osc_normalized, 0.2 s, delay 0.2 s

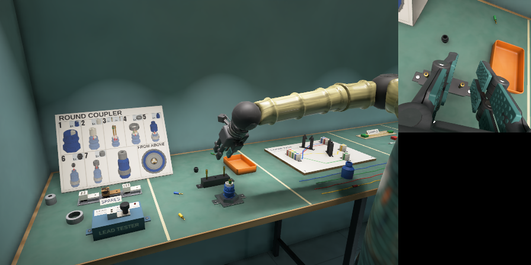R 752 -290 134, 63 -23 -74, -34 -94 0, 30. Camera 127 358 496, 72 -62 -31, -65 -76 -2

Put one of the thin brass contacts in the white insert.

[0.008, 0.003, -0.010, 0.000, 0.000, 0.001, 0.46]
